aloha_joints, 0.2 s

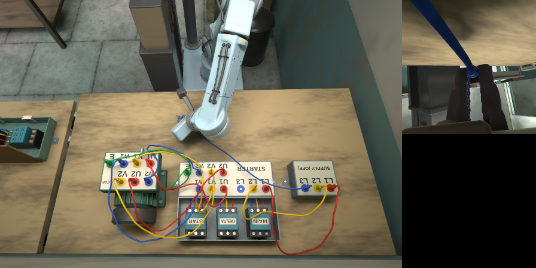R joints 70 23 -32 105 -52 94 -79, -70 -378 50, -49 45 -75, -68 -74 1, 10. Torso joints 292. Base. Camera 13 -753 779, -3 40 -92, 100 -1 -4
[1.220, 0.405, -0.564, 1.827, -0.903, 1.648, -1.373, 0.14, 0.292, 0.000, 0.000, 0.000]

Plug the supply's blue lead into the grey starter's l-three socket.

[1.253, 0.339, -0.572, 1.704, -0.858, 1.762, -1.498, 0.00, 0.292, 0.000, 0.000, 0.000]
